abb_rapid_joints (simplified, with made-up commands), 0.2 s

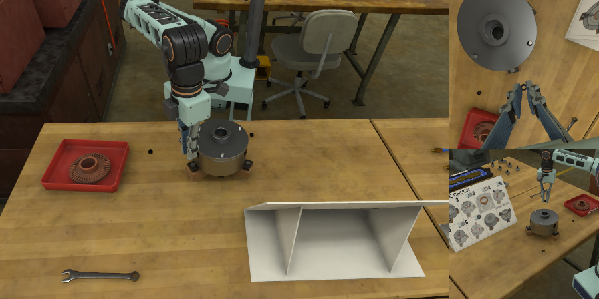R joints 39 58 91 77 -59 98 -96, 571 34 1023, 1 0 -100, 69 72 0, 12. Torso joints 273. Base. Camera 1079 175 1583, -68 -7 -73, -16 99 6
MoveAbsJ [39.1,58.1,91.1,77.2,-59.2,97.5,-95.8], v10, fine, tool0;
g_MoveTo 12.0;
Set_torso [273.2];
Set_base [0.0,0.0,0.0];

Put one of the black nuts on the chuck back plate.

MoveAbsJ [35.6,57.5,93.4,80.1,-58.3,98.3,-99.7], v300, fine, tool0;
g_MoveTo 0.0;
